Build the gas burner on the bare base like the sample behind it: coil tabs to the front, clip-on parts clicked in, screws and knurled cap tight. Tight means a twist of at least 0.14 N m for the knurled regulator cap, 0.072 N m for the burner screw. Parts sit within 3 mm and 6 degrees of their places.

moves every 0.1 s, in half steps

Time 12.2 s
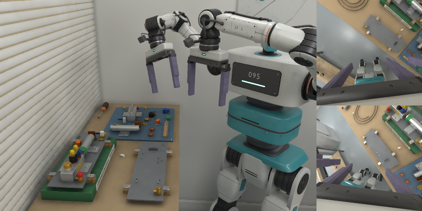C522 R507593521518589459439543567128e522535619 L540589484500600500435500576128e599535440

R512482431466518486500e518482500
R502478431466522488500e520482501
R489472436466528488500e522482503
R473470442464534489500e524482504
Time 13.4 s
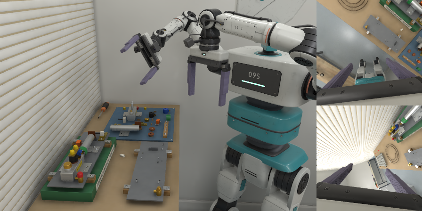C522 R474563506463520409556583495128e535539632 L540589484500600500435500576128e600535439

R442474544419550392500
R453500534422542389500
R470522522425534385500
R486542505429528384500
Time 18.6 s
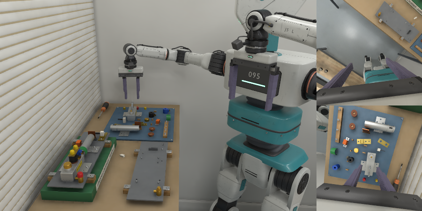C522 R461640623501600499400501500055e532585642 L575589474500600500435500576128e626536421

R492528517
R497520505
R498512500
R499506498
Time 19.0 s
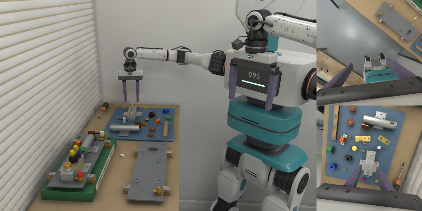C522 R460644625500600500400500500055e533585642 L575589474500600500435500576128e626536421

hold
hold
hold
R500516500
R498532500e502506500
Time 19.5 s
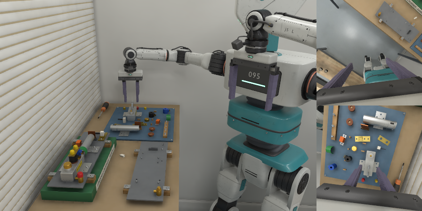C522 R460645625500600500400500500055e533585642 L575589474500600500435500576128e626536421

R498544500e500508500 Le503496503
R498548500e500504500
R500550500e500500500
R500548500e502500500
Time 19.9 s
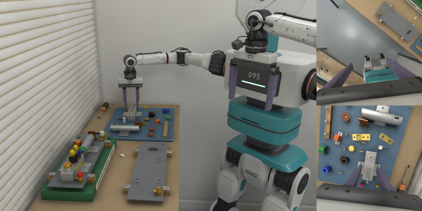C522 R460656625501600500400501500055e533585642 L575589474500600500435500576128e627536421

R500540500e500500500
R500532500e500500500
R500520500e500500500
R500512500e497504497
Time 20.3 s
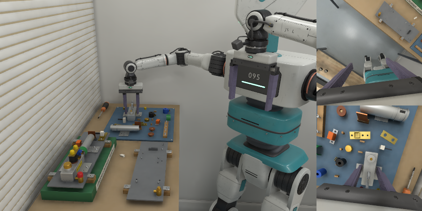C522 R460663625500600500400500500055e532585642 L575589474500600500435500576128e627536421

Re502500500
R500502500
hold
hold
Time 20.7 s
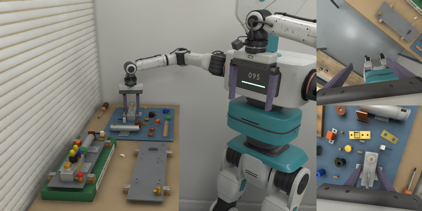C522 R460663625500600500400500500055e532585642 L575589474500600500435500576128e627536421

R500500500500500500460
R500500500500500500460 L500500500
R500500500500500500460
hold
R500500500500500500460
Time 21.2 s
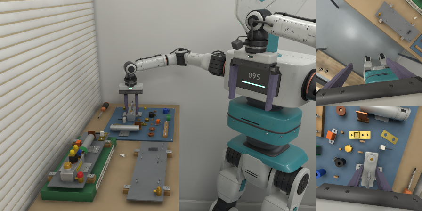C522 R460663625500600500400500500043e532585642 L575589474500600500435500576128e627536421

R500500500500500500490
R500500500500500500490
R500500500500500500490
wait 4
R500478500
R501454496
R504438474
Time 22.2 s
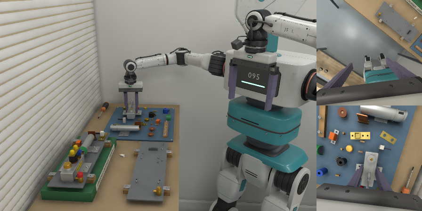C522 R460659624500600500400500500043e533585642 L575589474500600500435500576128e627536421

R509434447
R515448411
R520468383e477498486
R522484372500502500500e466498479
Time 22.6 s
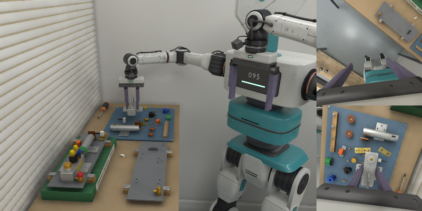C522 R463649607500600500400500500043e530584641 L575589474500600500435500576128e627536421

R523488370
R525492370
R525492370
R523494370498502500500
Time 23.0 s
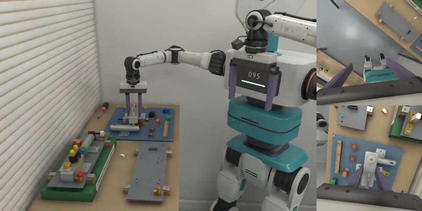C522 R468647579500600501400500501043e519581634 L575589474500600500435500576128e627535421

R525494370
R525496370498502500500
R524496372
R522496372498502500500e441472412
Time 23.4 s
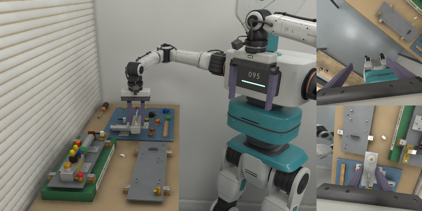C522 R474647551500600501400500503043e505575619 L575589474500600500435500576128e627535421

R522494372e445474403
R521492371e453474396
R525496370498502500500
R522494372
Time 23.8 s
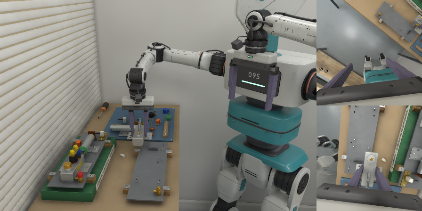C522 R479646523501600500400501504043e495570595 L575589474500600500435500576128e627536421

R524496372
R522498372e488492378
R522500372500502502500e499494376
R522502372e509500375
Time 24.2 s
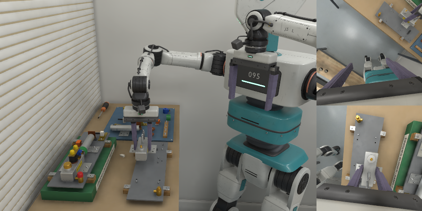C522 R484647495501600501400501505043e492569568 L575589474500600500435500576128e627535421

R522504374e520506381
R518508389e526514393
R514514409498502501500e527518412
R509520438e522514442
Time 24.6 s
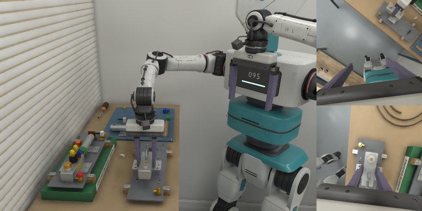C522 R489649471501600501400501506043e497572544 L575589474500600500435500576128e627535421

R504524464e514514466
R499522485e506514485
R497516497e501508494
R498508501
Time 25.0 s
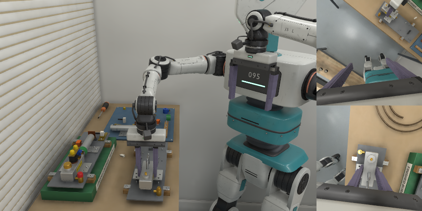C522 R489655466500600500400500506043e499574539 L575589474500600500435500576128e627536421

R500504500
hold
hold
hold
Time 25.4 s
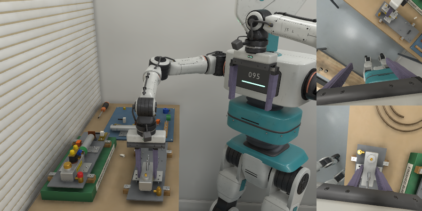C522 R489655465500600500400500506043e499575539 L575589474500600500435500576128e627536421

R500502502
R500506502
R500508502
R500506500
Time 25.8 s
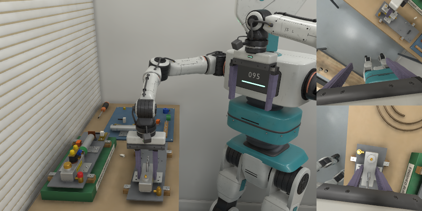C522 R489657466500600500400500506043e499576539 L575589474500600500435500576128e627536421

R500504500
R502504500
R500506500
R500508500
